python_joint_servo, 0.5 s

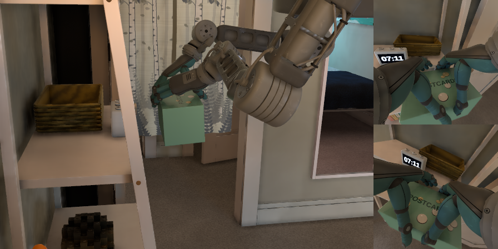R joints -43 12 20 138 36 -66 -1, 286 -301 1025, -7 22 -97, 100 1 -7, 96, tips 17 -21 118, 21 111 121, 3 109 124, -13 110 120. L joints 27 -1 -91 97 -17 -68 116, 284 -272 1032, 2 -64 -77, -100 -2 -1, 96, tips 16 30 113, 21 -123 113, 3 -124 113, -13 -125 109. Torso joints 655. Base. Camera 461 968 1341, -15 -94 -30, -99 15 2
right.servo_j([-0.754, 0.217, 0.341, 2.414, 0.629, -1.147, -0.023])
right.gripper.move(0.096)
right.move_thumb(0.017, -0.021, 0.118)
right.move_index(0.021, 0.111, 0.121)
right.move_middle(0.003, 0.109, 0.124)
right.move_ring(-0.013, 0.110, 0.120)
left.servo_j([0.475, -0.010, -1.584, 1.694, -0.304, -1.178, 2.021])
left.gripper.move(0.096)
left.move_thumb(0.016, 0.030, 0.113)
left.move_index(0.021, -0.123, 0.113)
left.move_middle(0.003, -0.124, 0.113)
left.move_ring(-0.013, -0.125, 0.109)
torso.move(0.655)
base.move(0.000, 0.000, 0.000)

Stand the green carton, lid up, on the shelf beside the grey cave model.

right.servo_j([-0.762, 0.213, 0.320, 2.391, 0.604, -1.109, -0.010])
right.move_thumb(0.015, -0.018, 0.119)
right.move_index(0.021, 0.101, 0.124)
right.move_middle(0.004, 0.103, 0.124)
right.move_ring(-0.013, 0.108, 0.120)
left.servo_j([0.476, 0.039, -1.580, 1.771, -0.306, -1.202, 2.009])
left.move_thumb(0.015, 0.036, 0.106)
left.move_index(0.021, -0.130, 0.107)
left.move_middle(0.004, -0.130, 0.108)
left.move_ring(-0.013, -0.131, 0.104)
